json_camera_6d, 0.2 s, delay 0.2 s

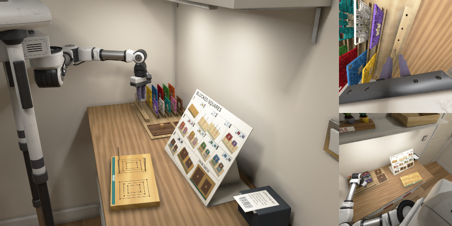R -153 -86 1768, 0 92 38, -67 28 -69, 18. Base. Camera 702, 0 -92 -38
{"arm": {"position": [-0.153, -0.086, 1.768], "rotation": [0.745, 0.256, -0.616, -0.667, 0.284, -0.689], "gripper": 0.018}, "base": [0.000, 0.000, 0.000]}

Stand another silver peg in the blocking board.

{"arm": {"position": [-0.152, -0.073, 1.773], "rotation": [0.745, 0.258, -0.615, -0.667, 0.287, -0.688], "gripper": 0.018}, "base": [0.000, 0.000, 0.000]}
